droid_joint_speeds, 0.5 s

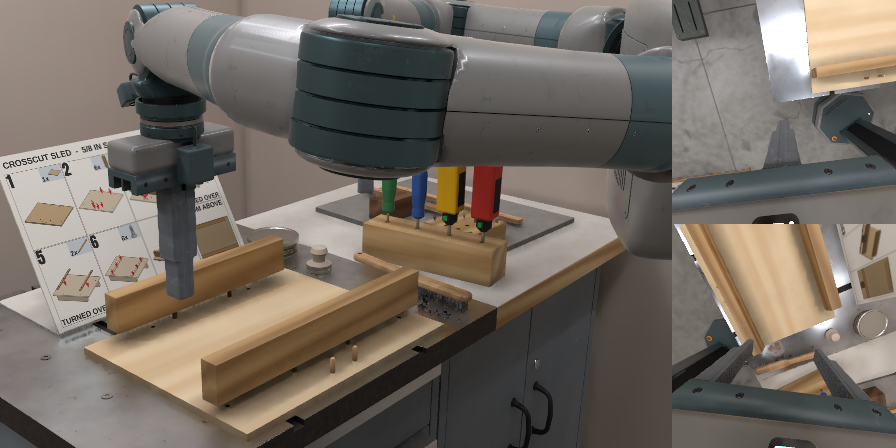R joints 87 53 -79 123 -87 98 42, 504 -261 235, 0 1 -100, 46 -89 -1, 112. L joints 102 47 -98 101 -82 89 21, 614 284 258, 0 0 -100, -53 -85 0, 0. Torso joints 810. Base. Camera 314 1114 624, 15 -93 -32, -99 -16 1

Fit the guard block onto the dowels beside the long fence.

[-0.08, 0.55, 0.08, -0.18, -0.03, 0.00, -0.16, 0.12, 0.00, 0.00, 0.00, 0.00, 0.00, 0.00, 0.00, 1.00, 0.000, 0.000, 0.000, 0.000]
